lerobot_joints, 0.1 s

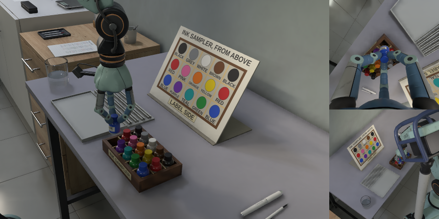R joints -6 30 112 -2 31 -37, 440 45 864, 0 0 -100, 72 70 0, 15, tips 0 -15 146, 15 8 146, -13 7 147. Torso joints 274. Base. Camera 479 -731 1343, 10 86 -51, 100 -9 4
{"j1.pos": -5.6, "j2.pos": 29.6, "j3.pos": 111.6, "j4.pos": -1.7, "j5.pos": 30.8, "j6.pos": -37.3, "grip.pos": 11, "thumb_x.pos": 0.0, "thumb_y.pos": -15.3, "thumb_z.pos": 146.0, "index_x.pos": 14.6, "index_y.pos": 8.2, "index_z.pos": 146.3, "middle_x.pos": -12.9, "middle_y.pos": 7.0, "middle_z.pos": 146.6, "t1.pos": 273.6, "forward.pos": 0.0, "left.pos": 0.0, "turn_left.pos": 0.0}

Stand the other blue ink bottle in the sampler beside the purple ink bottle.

{"j1.pos": -5.6, "j2.pos": 29.4, "j3.pos": 111.9, "j4.pos": -2.0, "j5.pos": 30.4, "j6.pos": -37.0, "grip.pos": 0, "thumb_x.pos": 0.0, "thumb_y.pos": -6.6, "thumb_z.pos": 142.0, "index_x.pos": 2.9, "index_y.pos": 2.1, "index_z.pos": 140.2, "middle_x.pos": -1.2, "middle_y.pos": 0.8, "middle_z.pos": 140.4, "t1.pos": 273.7, "forward.pos": 0.0, "left.pos": 0.0, "turn_left.pos": 0.0}
